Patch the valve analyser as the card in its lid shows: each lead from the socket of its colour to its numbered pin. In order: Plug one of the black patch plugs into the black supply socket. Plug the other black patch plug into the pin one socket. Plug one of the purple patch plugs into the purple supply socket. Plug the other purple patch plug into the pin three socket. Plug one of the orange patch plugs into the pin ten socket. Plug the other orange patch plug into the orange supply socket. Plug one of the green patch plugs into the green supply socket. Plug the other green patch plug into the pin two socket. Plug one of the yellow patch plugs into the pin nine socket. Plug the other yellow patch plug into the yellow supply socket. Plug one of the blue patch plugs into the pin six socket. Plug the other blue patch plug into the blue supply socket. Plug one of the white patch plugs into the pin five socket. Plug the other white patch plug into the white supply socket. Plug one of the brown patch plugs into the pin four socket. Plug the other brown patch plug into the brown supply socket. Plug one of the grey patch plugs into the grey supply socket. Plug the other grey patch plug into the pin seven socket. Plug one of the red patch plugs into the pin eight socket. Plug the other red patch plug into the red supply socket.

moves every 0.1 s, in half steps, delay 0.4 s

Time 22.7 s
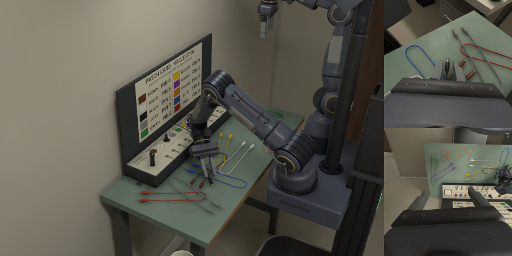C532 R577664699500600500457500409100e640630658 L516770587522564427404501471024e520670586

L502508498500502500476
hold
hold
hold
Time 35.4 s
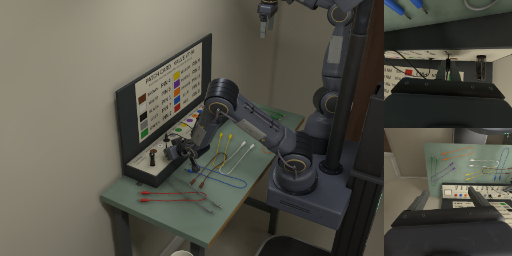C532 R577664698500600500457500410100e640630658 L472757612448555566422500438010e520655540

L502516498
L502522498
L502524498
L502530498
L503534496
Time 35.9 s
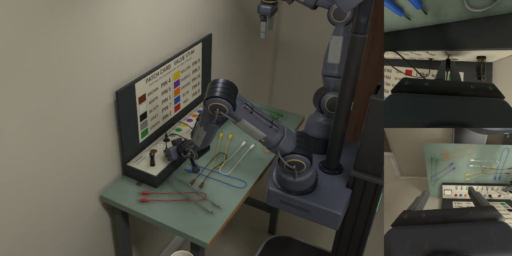C532 R577664698500600500457500410100e640630658 L472757612448554566422500438010e519656540

hold
L502524498
L502512498
L502500498
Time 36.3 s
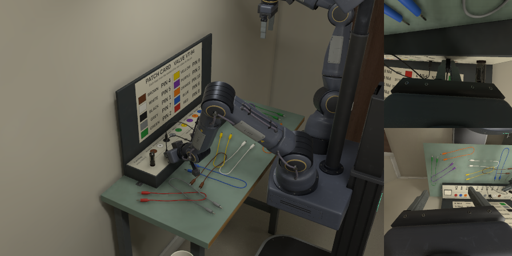C532 R578664698500600500457500409100e640630658 L472759612447552567422500438010e517659541

L502498498
L502496500
hold
hold
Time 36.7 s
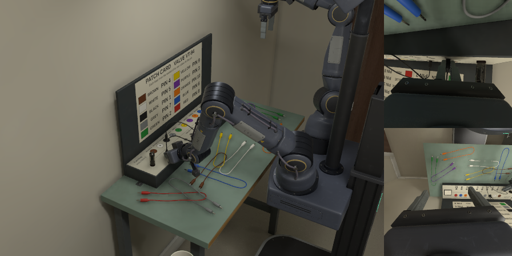C532 R578665699500600500457500410100e640630658 L472759612447553566422500438010e517659540

L502496500500500500514
hold
hold
hold
hold
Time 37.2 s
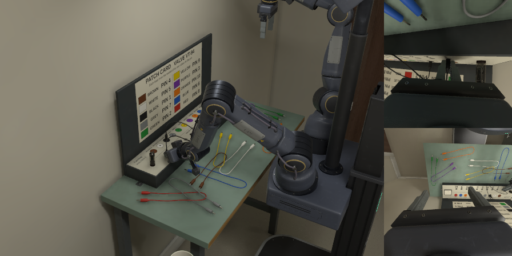C532 R577664698500600500457500409100e640630658 L472759612448555565422500438010e518658541

L502500498
R502502498500502500460 L503500496
R501514496498504498460 L508490487498500500500
R499532496497508493460 L518478477
R499560492494516487500 L531462461498500500500
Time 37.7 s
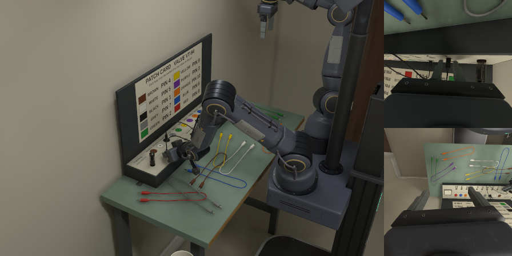C532 R577664698500600500457500410100e640630658 L472759612448555566422500438024e518657541

R498586489491524482500 L541450450498500498500
R496600487487530480460 L540436448493498493500
R496608487483532479460 L534424455486494487500
R496610487481534478472 L524406466479490482500
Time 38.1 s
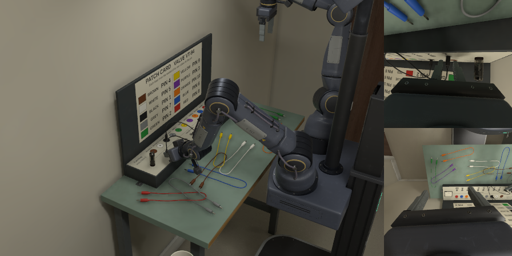C532 R577669698503600498454500411096e640630658 L474756609448556565422500438024e520655539

R496608487481532480500e431508510 L517396474472488477540
R494606487481532480500 L511390473468486472540
R492608486481532482500 L513388472469486470540
R492606486478532484500 L520390469471486469540
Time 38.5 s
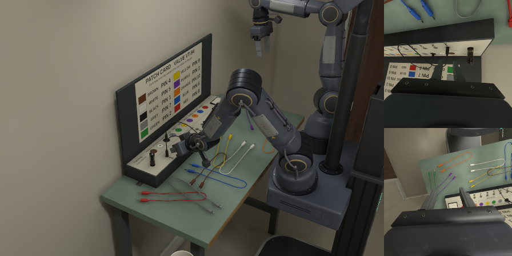C532 R576690696516598486436500423049e633630659 L482743599450563560424501435024e535643530

R492606486478532486500 L522390465471488469540
R492606486478532486500 L523390461471488467540
R491606484476534488500 L524388457472486465532
R488602486475532490500 L523390461474486465500
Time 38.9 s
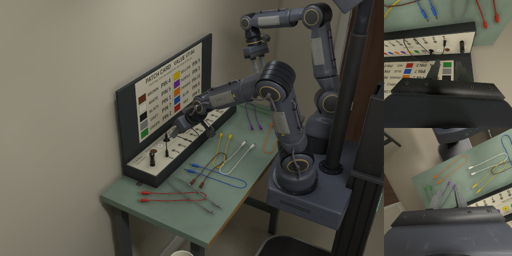C532 R574712693524592468420500440032e618633662 L484721593459582540430500428047e556634523

R488606486475532492500 L521388461474486465500
R488604486475532494500 L518392465474486465500
R490600488475532494500 L518398469476486465500e428522528
R492592490478526496500 L514418476480490472500
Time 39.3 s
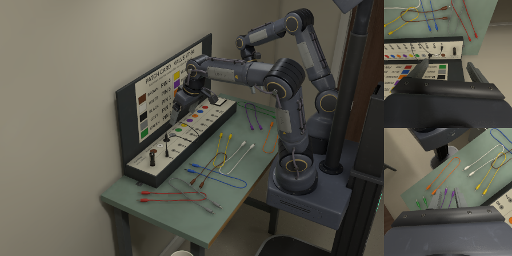C532 R572734690523582448408500460032e604641670 L489699585477596519438500422100e561632523

R495578493484520497500 L509448483487492480500
R499558496490514500500 L505474493494496489500
R500542498494510501500e485538518 L503492496
R500522500e489520506
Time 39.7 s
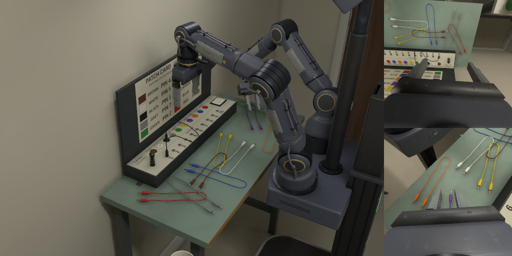C532 R570755688514569429402501481032e593656682 L493677579499600501446500416100e552635526

hold
hold
hold
hold
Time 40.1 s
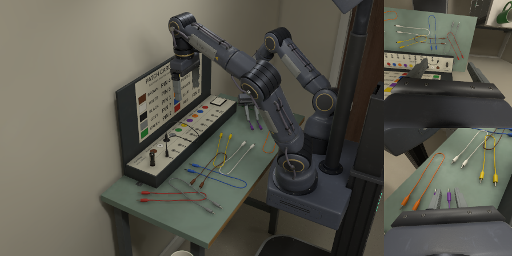C532 R569767687508564424401500490032e589667689 L493672577506600497448500415100e546637530

hold
R502498500
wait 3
R502506498500500500491
R500516500
R500528500500502500500
R500534500500504500500
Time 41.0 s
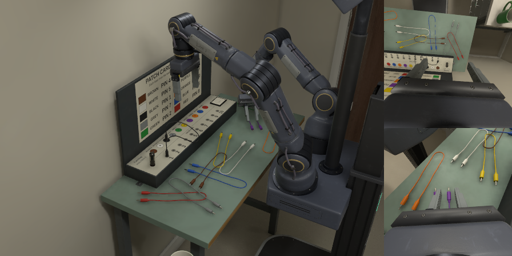C532 R569767687508564424401500490032e588668689 L493672577506600497448501415100e546637530

R502530498
R502522500500502500500
R502512500 L502498498
R500506500500502500477
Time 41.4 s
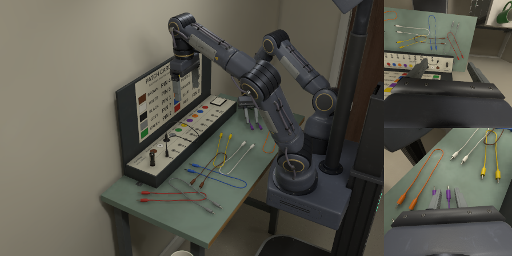C532 R569771688507564424400500491029e588670690 L493672577506600497448501415100e546637530

hold
hold
hold
R500498498502498500500
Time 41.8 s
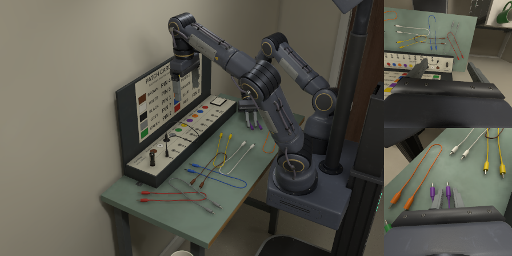C532 R569775688506564423400500492017e587674692 L493672577506600497448501415100e546637530

R502486498504496501500
R500468498510494502500
R490444498522488502500
R474430496532480504500
R448440493541474507500
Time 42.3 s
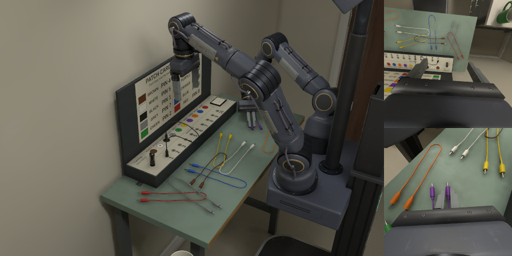C532 R569775688506564424400500492010e587674692 L493672577506600497448501415100e546637530

R426460491547470510500
R412472491550470515500
R408472492550468517500
R410472492549468521500
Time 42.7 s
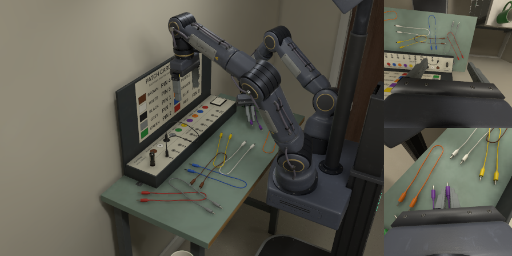C532 R566766687511574434401500484010e588663684 L493672577506600497448500415100e546637530

R410472492547470522500
R406468492546470526500
R404468491546470528500e489482423
R406468492543468530500
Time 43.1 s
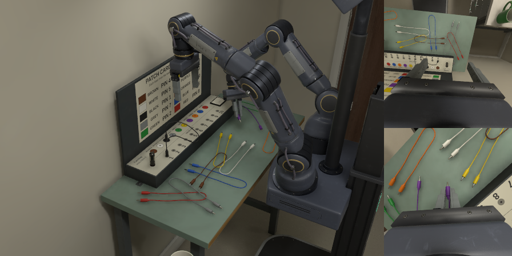C532 R549759686514593465407500463010e585652667 L493672577506600497448501415100e546637530

R404466489541468532500
R402464489539470535500
R402464489538470537500
R402468489536468539500
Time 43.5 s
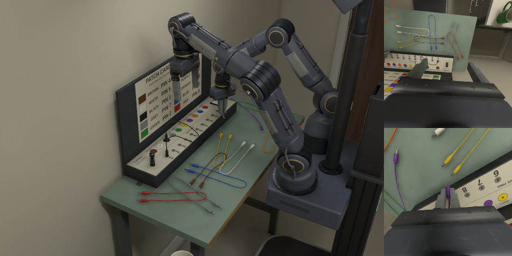C532 R530753684501600499417500444010e583647652 L493672577506600497448501415100e546637530

R410478490532468540500
R435510499526474537500
R464540508520480528500
R486548510511490516500
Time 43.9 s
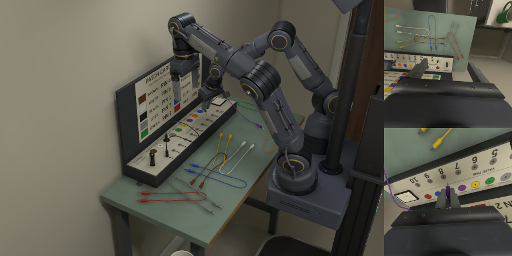C532 R510746682475594524431500427010e582645640 L493672577506600497448501415100e546637530

R499540506
R504520501
R504508501
hold
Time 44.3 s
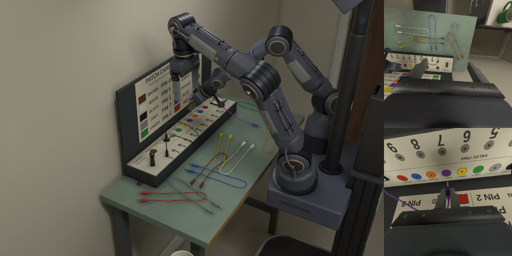C532 R495747681448579533446500416010e578649635 L493672577506600497448501415100e546637530

hold
hold
R504498501500498502500
R504502503
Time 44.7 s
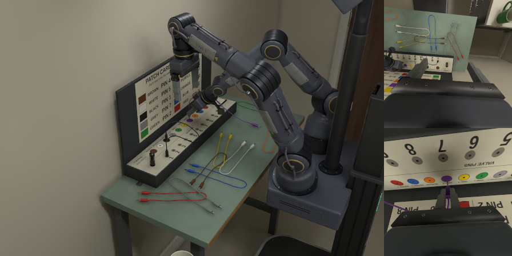C532 R495753682446577534447500415010e575652635 L493672577506600497448501415100e546637530

R506510503
R506518501
R504524501
R504524501
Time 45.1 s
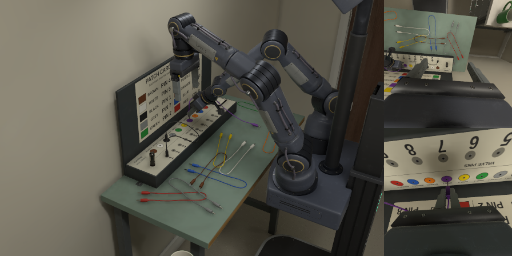C532 R495753682445577534448500415010e575651635 L493672577506600497448501415100e546637530

R504528501
R504530501
R504532501
R506532501
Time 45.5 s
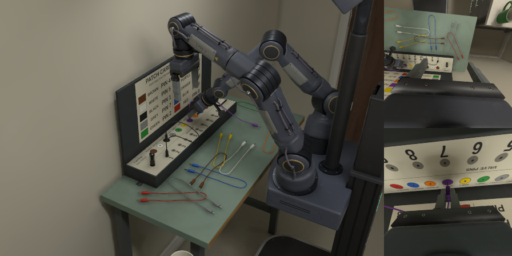C532 R495756682445576533448500414010e574653636 L493672577506600497448501415100e546637530

hold
R506520501
R504506501
R504498501
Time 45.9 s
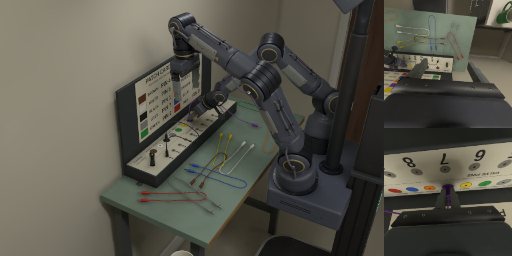C532 R495759682443575534448500414010e571655636 L493672577506600497448501415100e546637530

hold
hold
hold
hold
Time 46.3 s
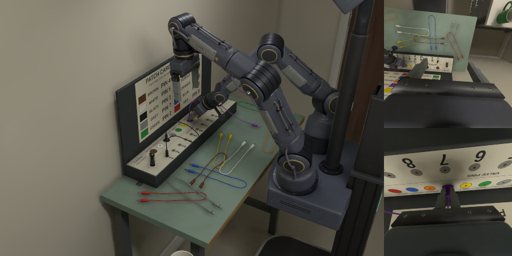C532 R495759682443575534448500414010e572655635 L493672577506600497448501415100e546637530

R504498501498500500514
hold
hold
hold
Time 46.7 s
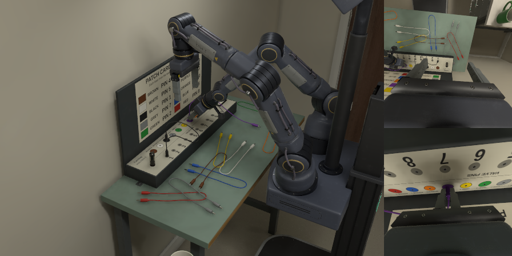C532 R495759682445576533448500414010e572655636 L493672577506600497448501415100e546637530

hold
hold
R507490497
R514480492
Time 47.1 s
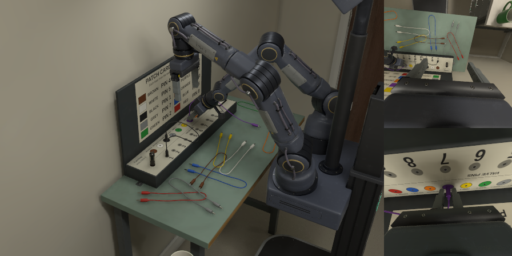C532 R496759682445576533448500414024e572654637 L493672577506600497448501415100e546637530

R525462486500500498500
R538444480
R550434478497498493500
R562436484492496488500
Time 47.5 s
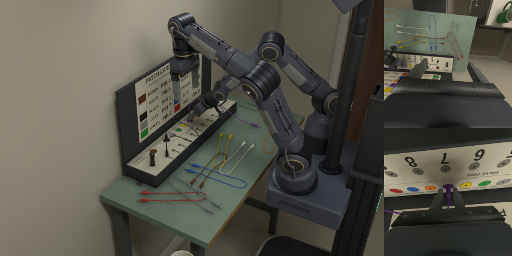C532 R496758682445577533448499414024e573654637 L493672577506600497448501415100e546637530

R577444499486494475500
R597458517478490462500
R613468530474488453500
R620480535472486450500
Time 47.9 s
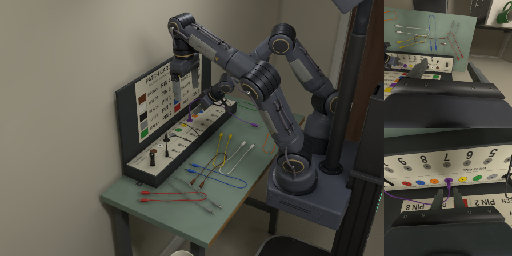C532 R504747678447579532449500414024e581646634 L493672577506600497448501415100e546637530

R624494534473484447500
R624504534475484445500
R618520531477486443500
R613540530477486443500
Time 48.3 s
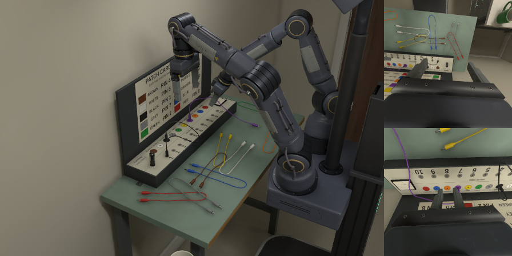C532 R523739681468593516455500411024e598636648 L493672577506600497448501415100e546637530

R605560528480486442500
R595574527481486444500
R579580522485486449500e414568528
R556580516489490459500
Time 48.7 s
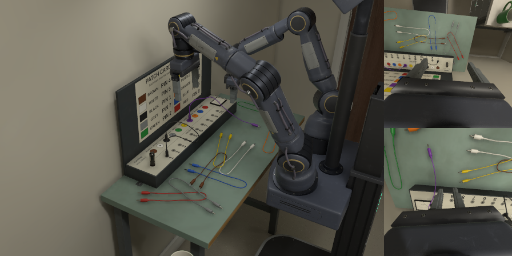C532 R547741688504600498465500406024e603637658 L493672577506600497448501415100e546637530

R531566507493492472500
R514552502495496483500
R504532499497498491500
R502514500
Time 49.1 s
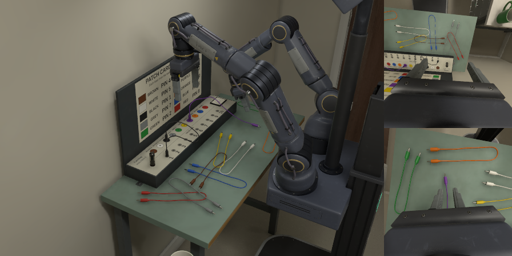C532 R565756693541590488474499404024e589648665 L493672577506600497448501415100e546637530

hold
R502500500
hold
R504504499502498500497
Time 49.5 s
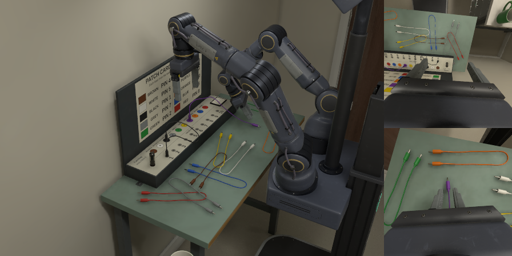C532 R568766693552585486476499403024e579658668 L493672577506600497448501415100e546636529

R509512497
R515524495502498500500
R522536492502498500500
R524538492
R521530494
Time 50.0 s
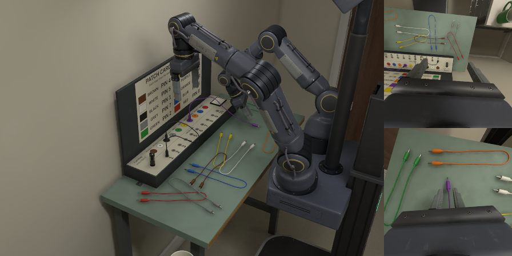C532 R568766694551585487477499403024e579658668 L493672577506600497448501415100e546636530

R515520497
R508510499
hold
hold
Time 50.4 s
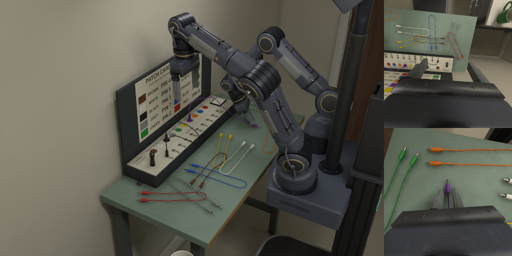C532 R571773692552585489478501402021e578660669 L493672577506600497448501415100e546636530

R500498498500500500479
hold
hold
R502500500
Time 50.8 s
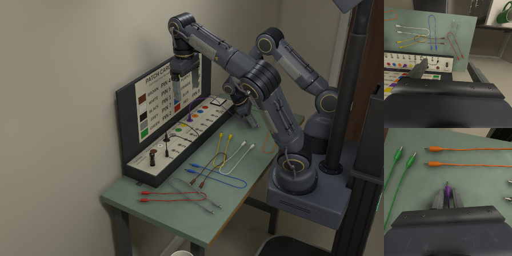C532 R573775692551585489478501402021e577661669 L493672577506600497448501415100e546636530

hold
hold
R502496500
R502482500501500504500
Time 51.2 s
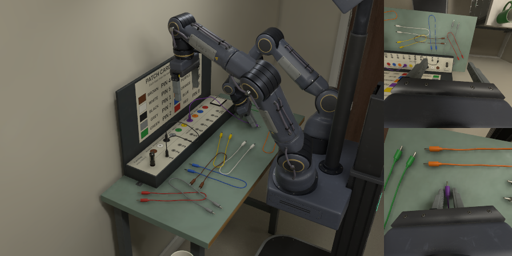C532 R573775692552585489478501402019e577661669 L493672577506600497448501415100e546636530

R498464498503502509500
R480444484505504519500
R457434468507506528500
R430436449509508532500
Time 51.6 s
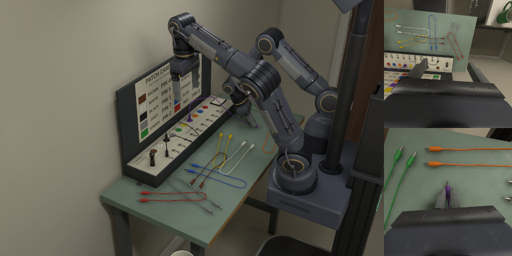C532 R573775692551585489478501402010e577661669 L493672577506600497448501415100e546636530

R411450438509508532500
R404460434509508532500
R402460432509508532500
R404458432511508532500e511476449
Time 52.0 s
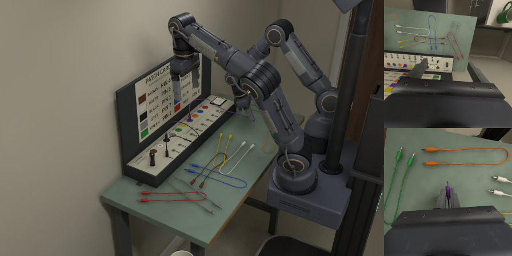C532 R567764688538592491475501403010e585651666 L493672577506600497448501415100e546636530

R404458434511508532500e507480446
R404458434511508532500
R402458434511508532500
R404456434513508533500
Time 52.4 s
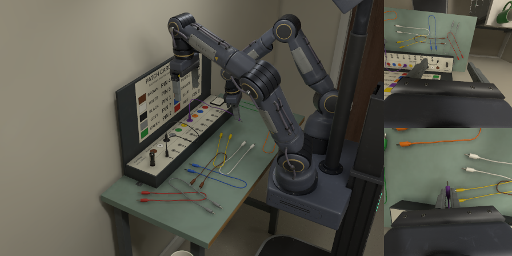C532 R547755674516599496469501405010e590643657 L493672577506600497448501415100e546636530

R404456434513508533500
R404454434513508533500
R404454434513508533500
R405456437515508531500
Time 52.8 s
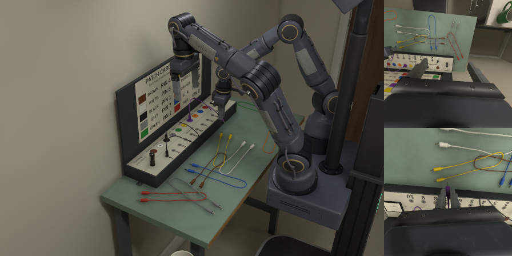C532 R527747661494600503463501407010e591640646 L493672577506600497448501415100e546637530

R405456437515508531500
R405460437517508531500
R411472440516508533500
R433520454518508536500
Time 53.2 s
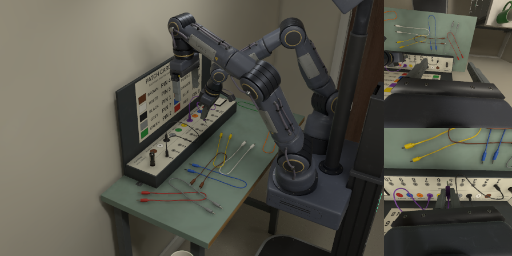C532 R507738647473595513458500409010e589640633 L493672577506600497448501415100e546637530

R460568475518508536500
R485590491517506529500
R498586500513506520500
R505568505506504511500
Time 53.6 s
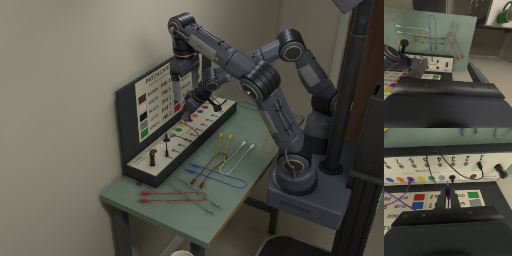C532 R488731634453585526452501412010e585645616 L493672577506600497448501415100e546637530

R505550505503502505500
R506524503
R504508501
hold
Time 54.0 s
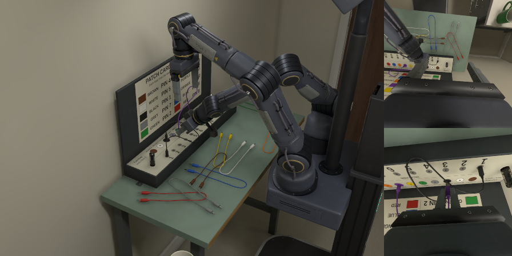C532 R484748632441572537448501415010e581659595 L493672577506600497448501415100e546637530

hold
hold
hold
R504498503500500502500
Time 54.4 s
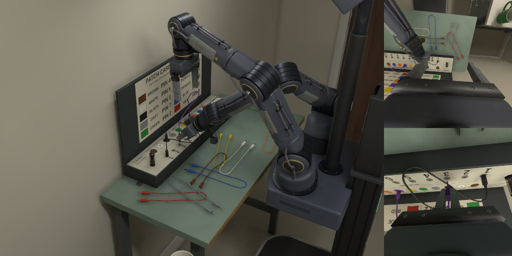C532 R484753632440571538448501415010e579664591 L493672577506600497448501415100e546637530

hold
hold
hold
hold
